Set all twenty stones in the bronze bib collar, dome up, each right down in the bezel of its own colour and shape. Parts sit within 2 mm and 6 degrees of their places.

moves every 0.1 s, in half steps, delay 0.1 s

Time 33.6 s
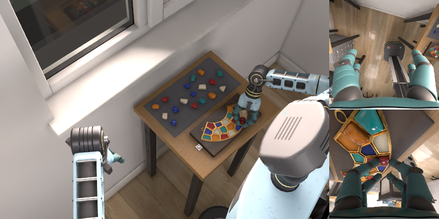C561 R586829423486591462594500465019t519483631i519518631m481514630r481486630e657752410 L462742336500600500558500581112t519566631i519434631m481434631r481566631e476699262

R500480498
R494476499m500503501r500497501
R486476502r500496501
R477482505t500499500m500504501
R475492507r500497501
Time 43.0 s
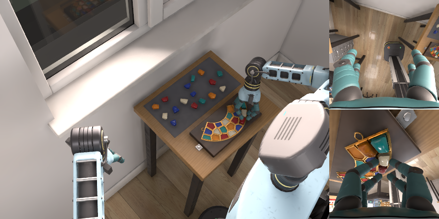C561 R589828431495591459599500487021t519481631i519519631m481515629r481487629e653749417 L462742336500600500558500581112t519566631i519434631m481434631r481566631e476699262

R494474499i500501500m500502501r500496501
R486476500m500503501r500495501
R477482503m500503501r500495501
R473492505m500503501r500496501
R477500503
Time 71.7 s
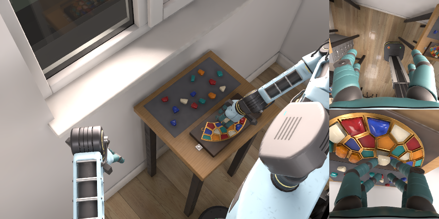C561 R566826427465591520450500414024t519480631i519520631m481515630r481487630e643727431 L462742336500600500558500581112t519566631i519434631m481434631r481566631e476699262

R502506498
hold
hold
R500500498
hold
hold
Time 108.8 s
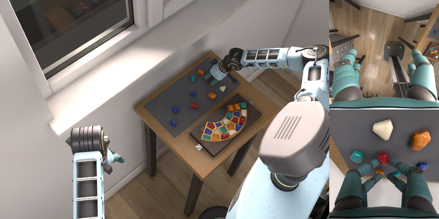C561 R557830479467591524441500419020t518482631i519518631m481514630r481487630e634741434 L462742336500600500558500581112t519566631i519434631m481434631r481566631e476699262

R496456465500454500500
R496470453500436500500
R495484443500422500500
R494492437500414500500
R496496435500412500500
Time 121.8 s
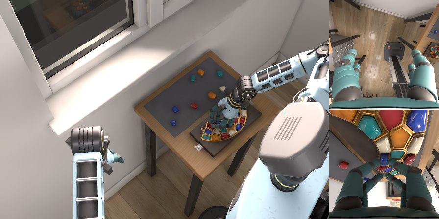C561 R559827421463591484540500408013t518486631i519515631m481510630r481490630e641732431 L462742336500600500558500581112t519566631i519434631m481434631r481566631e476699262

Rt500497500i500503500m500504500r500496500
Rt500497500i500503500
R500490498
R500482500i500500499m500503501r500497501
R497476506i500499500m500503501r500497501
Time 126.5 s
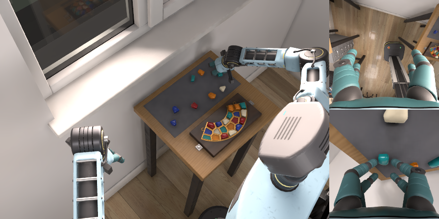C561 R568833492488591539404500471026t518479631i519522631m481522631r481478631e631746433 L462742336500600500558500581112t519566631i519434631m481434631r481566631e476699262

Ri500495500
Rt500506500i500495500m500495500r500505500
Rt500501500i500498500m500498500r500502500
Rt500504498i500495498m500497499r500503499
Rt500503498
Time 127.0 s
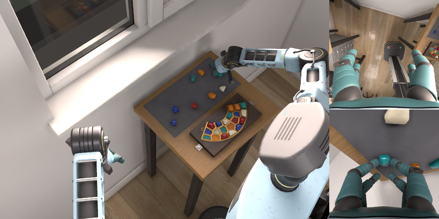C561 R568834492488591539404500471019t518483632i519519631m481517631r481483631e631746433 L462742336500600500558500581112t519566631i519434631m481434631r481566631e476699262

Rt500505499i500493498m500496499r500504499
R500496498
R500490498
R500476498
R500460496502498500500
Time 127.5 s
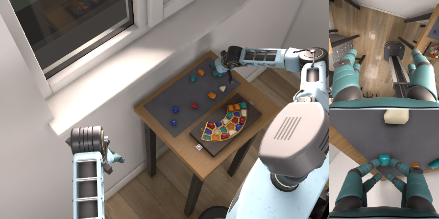C561 R568833492488591539404500471018t518484632i519518631m481513630r481487630e631745433 L462742336500600500558500581112t519566631i519434631m481434631r481566631e476699262

R499448488502488500500
R499446478500476500500
R497456461500456500500
R496468449500438500500
R494482437500422500500
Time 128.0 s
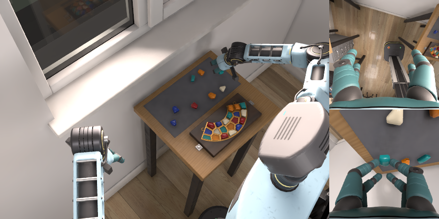C561 R567824487481591537412501453018t518484632i519518631m481513630r481487630e636737433 L462742336500600500558500581112t519566631i519434631m481434631r481566631e476699262

R493492431500416500500
R493498427500412500500
R493498425498412502500
R495498425498412500500
R497498423500412500500
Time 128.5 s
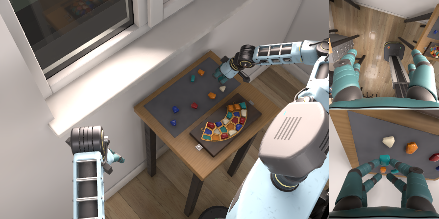C561 R565823473465591520452500412018t518484632i519518631m481513630r481487630e641730432 L462742336500600500558500581112t519566631i519434631m481434631r481566631e476699262

R497498423500410500500
R497498423500410502500
R497498423500410502500
R499498423500410502500
R501498424500410500500
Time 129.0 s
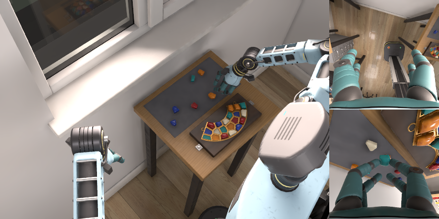C561 R565823458459591496510501401018t518484632i519518631m481513630r481487630e642728431 L462742336500600500558500581112t519566631i519434631m481434631r481566631e476699262

R501498424500412500500
R501498426500412500500
R503498426500412500500
R505500426498410500500
R505500424498410500500
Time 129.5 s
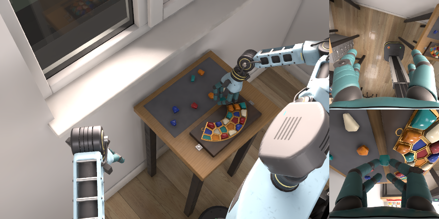C561 R565823443469591474565501424018t518484632i519518631m481513630r481487630e641730432 L462742336500600500558500581112t519566631i519434631m481434631r481566631e476699262

R507498426500410500500
R507498428500412500500
R507498430500412500500
R507500430500412500500
R507500430500412500500
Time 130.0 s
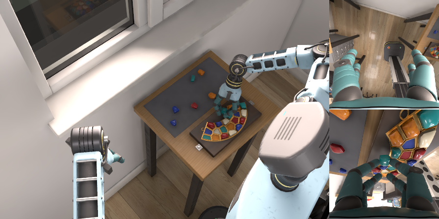C561 R567823429489591461597501474018t518484632i519518631m481513630r481487630e638736433 L462742336500600500558500581112t519566631i519434631m481434631r481566631e476699262

R508500433500412498500
R508498435500414498500
R508498438500418498500
R506500448500432500500e469528504
R505504460500446500500
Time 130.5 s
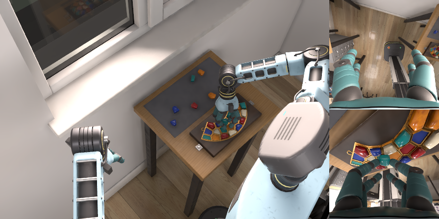C561 R568823416512591462595500531018t518484632i519518631m481513630r481487630e632743433 L462742336500600500558500581112t519566631i519434631m481434631r481566631e476699262

R503510474500466500500
R504514486
R503516492
R502516496
R502512498
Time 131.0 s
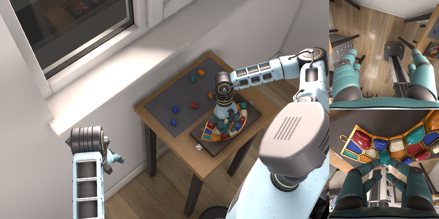C561 R569826413518591464590500544018t518484632i519518631m481513630r481487630e630746433 L462742336500600500558500581112t519566631i519434631m481434631r481566631e476699262

hold
hold
R500500498
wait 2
R498500498
R497502496500498500500
R497506496
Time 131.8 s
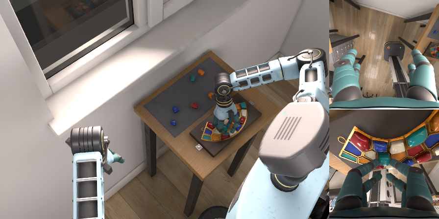C561 R569827413518591464590500544018t518484632i519518631m481513630r481487630e629747433 L462742336500600500558500581112t519566631i519434631m481434631r481566631e476699262

R499508496t500503499i500496499
R500508498t500501500i500499500
R502508498t500499500i500501500m500501500r500499500
Rt500497500i500503500m500504500r500496500
R502500498t500496500i500504500
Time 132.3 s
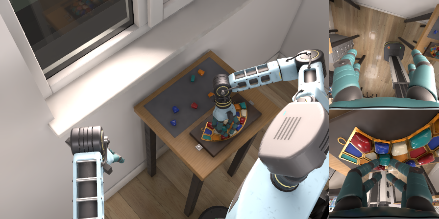C561 R568828413518591464589500545019t518484632i519519632m481513630r481487630e629748433 L462742336500600500558500581112t519566631i519434631m481434631r481566631e476699262

R502490498
R504482500
R510476503t500498500i500498500m500502501r500498501
R515476506t500499500m500502501r500498501
R523484509t500500499m500503501r500497501
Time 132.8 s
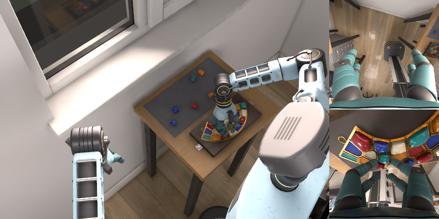C561 R569826413518591464589500545026t518479632i519522632m481517630r481483630e630746433 L462742336500600500558500581112t519566631i519434631m481434631r481566631e476699262

R527492511
R523502511
R517508506
hold
hold
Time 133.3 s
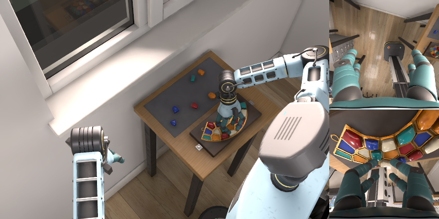C561 R573826415518591464589500545024t518480631i519520632m481519631r481481631e633743433 L462742336500600500558500581112t519566631i519434631m481434631r481566631e476699262

hold
hold
Rt501501500
R502502498
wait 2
R502498500
R499492506500504500500
R496486516500508500500t500494501i500506499m500507500r500493500
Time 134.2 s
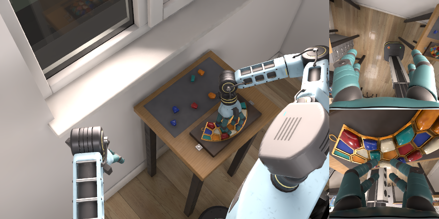C561 R573825415518591464589500545024t519480631i519520632m481519631r481481631e633743433 L462742336500600500558500581112t519566631i519434631m481434631r481566631e476699262

R485484542500522500500t500493500i500507499m500508500r500492500
R473486573500536500500
R458492612500554500500i500503500
R448496641500566500500
R444498654500572500500
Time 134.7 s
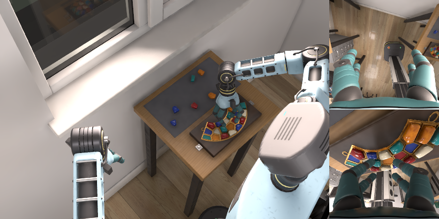C561 R569823428510591460597500526037t519473631i519527631m481527631r481473631e631743434 L462742336500600500558500581112t519566631i519434631m481434631r481566631e476699262

R447498653502572500500
R456502626502560500500
R468508593502546500500
R479516554502528500500
R491526527
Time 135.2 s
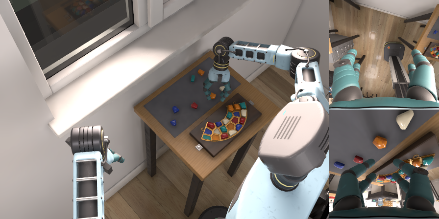C561 R559824454494591459599500485037t519473631i519527631m481527631r481473631e622749435 L462742336500600500558500581112t519566631i519434631m481434631r481566631e476699262

R497530510
R500528502
R500520498
hold
hold
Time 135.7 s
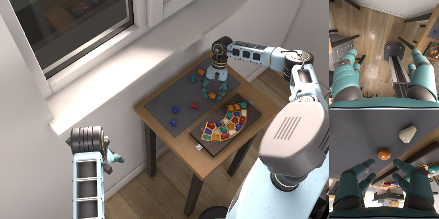C561 R558829456492591460598500481037t519473631i519527631m481527631r481473631e619751435 L462742336500600500558500581112t519566631i519434631m481434631r481566631e476699262

hold
R500500498
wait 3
R500508498
R500518498
R500522498
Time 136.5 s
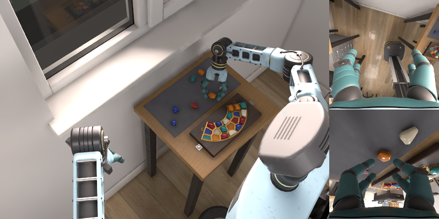C561 R558830456492591460598500481037t519473631i519527631m481527631r481473631e619752434 L462742336500600500558500581112t519566631i519434631m481434631r481566631e476699262

R500520498i500499500m500499500r500501500
R500514498t500503499i500495499m500495499r500505499
R502508498502502500500t500504500i500496500m500496500r500504500
Ri500495500m500496500r500505500
Rt500503501i500496501m500496501r500504501
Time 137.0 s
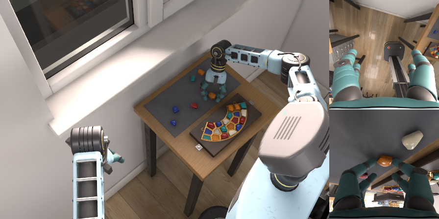C561 R558834456492591460598500480031t519476630i519524631m481524631r481476631e618753434 L462742336500600500558500581112t519566631i519434631m481434631r481566631e476699262

Rt500504500i500496500m500496500r500504500
R500500498t500501500i500498500m500498500r500502500
Rt500502499i500496499m500498499r500502499
Rt500504499i500494498m500496499r500504499
R500496498
R500490498
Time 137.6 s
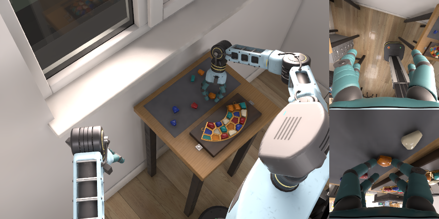C561 R558834456492592461598500480028t519478631i519522631m481518630r481482630e618753434 L462742336500600500558500581112t519566631i519434631m481434631r481566631e476699262

R500476496
R503460494500498500500
R508448485500488500500
R513446473500476500500
R522456452498460500500
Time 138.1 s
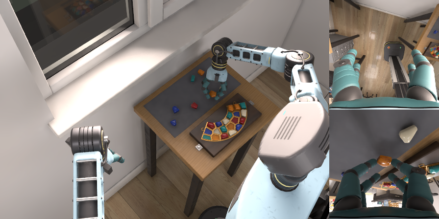C561 R558828455493592461598500483028t519478631i519522631m481517630r481483630e620751435 L462742336500600500558500581112t519566631i519434631m481434631r481566631e476699262

R532470435498444500500
R538484422498432500500
R543492417498424500500
R543496415498422500500
R545498413498420500500
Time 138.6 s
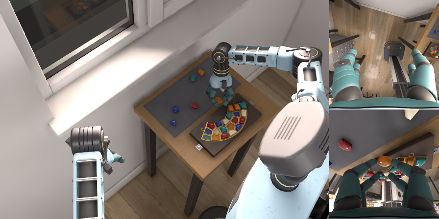C561 R566823441511592461596500528028t519478631i519522631m481517630r481483630e626746435 L462742336500600500558500581112t519566631i519434631m481434631r481566631e476699262

R543498415500422500500
R543500415500422500500
R543500417500424500500
R540500420498426498500
R532500434498438498500
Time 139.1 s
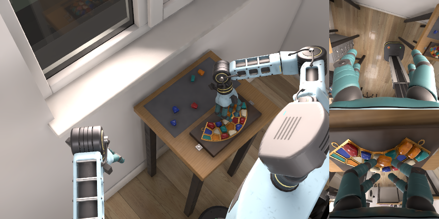C561 R573823426528592471572500569028t519478631i519522631m481517630r481483630e629745434 L462742336500600500558500581112t519566631i519434631m481434631r481566631e476699262

R525502449498452498500
R516506468498470500500
R510512483
R505512493
R502512496
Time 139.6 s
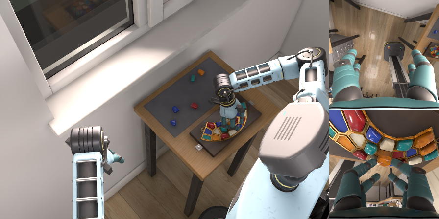C561 R578824419535591479551500586028t519478631i519522631m481517630r481483630e629746434 L462742336500600500558500581112t519566631i519434631m481434631r481566631e476699262

R500508498
hold
hold
hold
R500504498
R500508498t500503500i500496500
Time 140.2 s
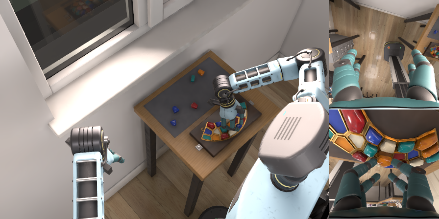C561 R577826418535591479551500586028t519478631i519522631m481517630r481483630e629747434 L462742336500600500558500581112t519566631i519434631m481434631r481566631e476699262

R500510498t500501500i500499500
Rt500499500i500501500m500501500r500499500
R500504498t500497500i500503500m500503500r500497500
hold
R502496498
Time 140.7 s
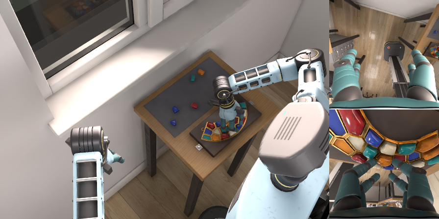C561 R577827418535591479551500586031t519476631i519524631m481518630r481482630e629747434 L462742336500600500558500581112t519566631i519434631m481434631r481566631e476699262

R502490500i500500499
R507484507t500497500
R512482516t500500499i500499500m500504501r500496501
R519486525t500501500
R523494529m500504501r500496501
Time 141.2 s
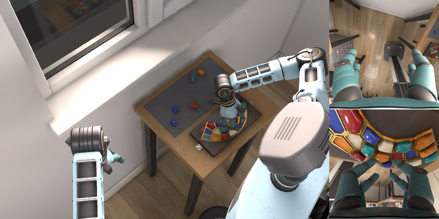C561 R579825420535591479551500586033t519475631i519525631m481522631r481478631e630745434 L462742336500600500558500581112t519566631i519434631m481434631r481566631e476699262

R519502525m500503500r500497500
R514508516m500502500r500498500
R507508507
hold
Ri500501500
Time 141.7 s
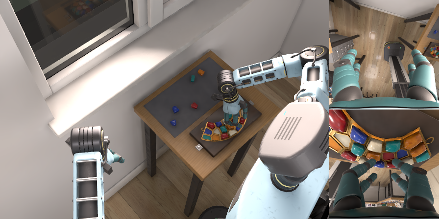C561 R581826424535591479551501586032t519475631i519524631m481525631r481476631e632743434 L462742336500600500558500581112t519566631i519434631m481434631r481566631e476699262

Rt500499500
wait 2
R502500498
R502498498
R498492500502504498500
R490486503502512500500
R468484512500530500500
R445486521500554500500
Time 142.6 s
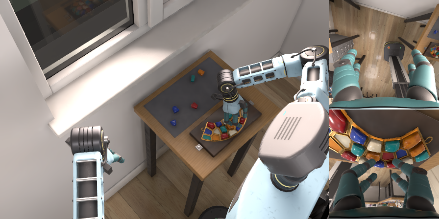C561 R580824424534591478554500584034t519475631i519525631m481525631r481476631e631743434 L462742336500600500558500581112t519566631i519434631m481434631r481566631e476699262

R415490534500582500500
R390496545500604500500
R370498554500620500500
R364498558500628500500
R366498560502626500500
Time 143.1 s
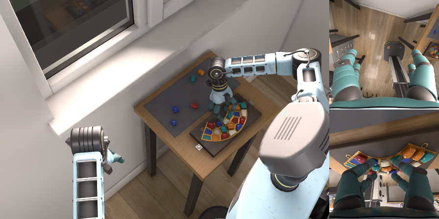C561 R561823432516591462592500538034t519474631i519525631m481525631r481475631e622750434 L462742336500600500558500581112t519566631i519434631m481434631r481566631e476699262

R376498555502616502500
R402502544502592502500
R429508534502568502500
R457518519502542502500
R479526509
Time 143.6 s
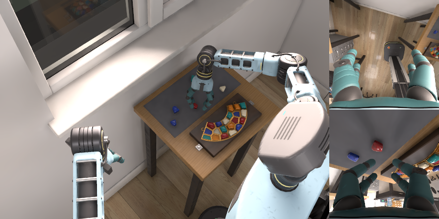C561 R540824442489591460596499473034t519474631i519525631m481525631r481475631e614755434 L462742336500600500558500581112t519566631i519434631m481434631r481566631e476699262

R494528503
R498526500
R500520498
R500512498
R502506498
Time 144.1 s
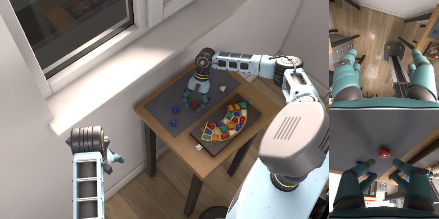C561 R538829443486591461594500467034t519474631i519525631m481525631r481475631e612757433 L462742336500600500558500581112t519566631i519434631m481434631r481566631e476699262

hold
hold
hold
R500510498
R500518498500502498500
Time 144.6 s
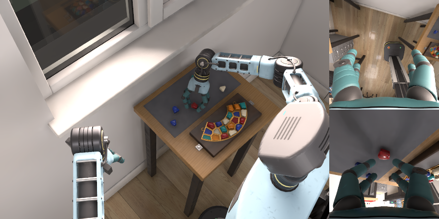C561 R538830443486591462594500467034t519474631i519525631m481525631r481475631e612757433 L462742336500600500558500581112t519566631i519434631m481434631r481566631e476699262

R500524498
R500520498i500499500m500499500r500501500
R502514498t500503499i500495499m500495499r500505499
Rt500504500i500495500m500496500r500504500
R502502498t500504500i500495500m500496500r500505500
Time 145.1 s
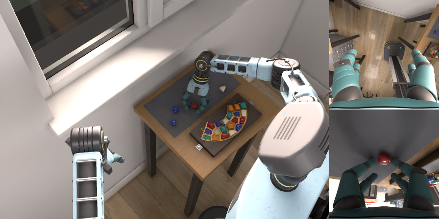C561 R538834443487591462594499466029t519477630i519522631m481522631r481478631e611758432 L462742336500600500558500581112t519566631i519434631m481434631r481566631e476699262

Rt500504500i500496500m500496500r500504500
Rt500504500i500496500m500496500
Rt500499500i500499500m500499500r500500501
Rt500502499i500495498m500497499r500503499
hold
R500496498t500503499i500494498m500497499r500504498
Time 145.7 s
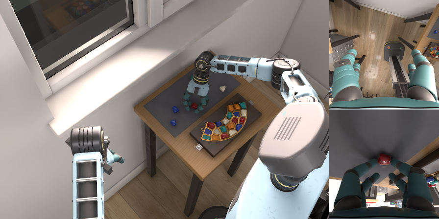C561 R538834443487592462594499466025t519479631i519520631m481518630r481482631e611758432 L462742336500600500558500581112t519566631i519434631m481434631r481566631e476699262

R502490498t500503500i500495499r500503499
R502476498
R504460497500496500500
R511450493500488500500
R522446489500476500500
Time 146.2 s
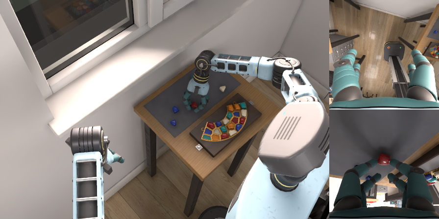C561 R538830443487592462594499467024t519479631i519519631m481516630r481485629e612757433 L462742336500600500558500581112t519566631i519434631m481434631r481566631e476699262

R540456483500460500500
R555468477500444500500
R568484472500430500500
R574492469498424500500
R577496467498420500500
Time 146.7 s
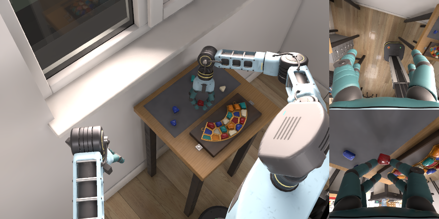C561 R547823439500592460600500498024t519479631i519519631m481515630r481486629e617752434 L462742336500600500558500581112t519566631i519434631m481434631r481566631e476699262

R578498469498420500500
R576500469498420498500
R578500471500420498500
R576498471500420498500
R576498471500420500500
